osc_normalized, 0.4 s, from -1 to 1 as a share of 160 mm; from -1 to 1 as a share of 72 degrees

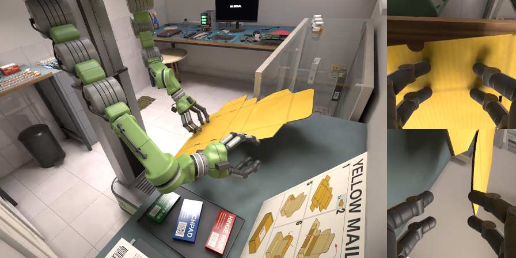R 763 -158 119, 55 82 -18, -26 37 89, 42, tips 19 -29 147, 18 28 146, -18 29 146, -18 -29 146. L 465 31 -15, 61 0 -79, -1 100 0, 50, tips 19 33 146, 18 -33 146, -18 -33 147, -18 33 147. Base. Camera 895 -583 544, -48 63 -61, 83 54 -10

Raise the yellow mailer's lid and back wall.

[-0.007, 0.241, 0.000, 0.005, -0.001, 0.005, 0.33, 0.000, 0.000, 0.000, 0.000, 0.000, 0.000, 0.000, 0.000, 0.000, 0.000, 0.000, 0.000, -0.014, 0.004, 0.085, 0.000, 0.000, 0.000, -0.06, 0.000, 0.068, 0.000, 0.000, -0.067, -0.003, 0.000, -0.060, -0.002, 0.000, 0.067, -0.002, 0.000, 0.000, 0.000]
